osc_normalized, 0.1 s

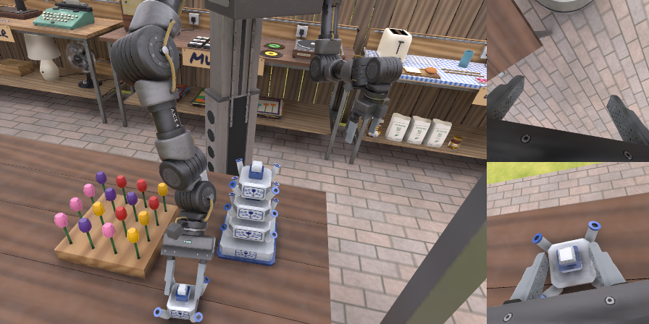R 532 -553 67, 54 -45 -71, -64 -77 0, 54. L 440 125 222, 0 0 -100, 0 100 0, 110. Camera 882 -688 691, -64 50 -59, 57 82 7

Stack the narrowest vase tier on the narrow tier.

[0.002, 0.001, -0.001, 0.000, 0.000, 0.000, 0.01, 0.000, 0.000, 0.000, 0.000, 0.000, 0.000, -1.00]
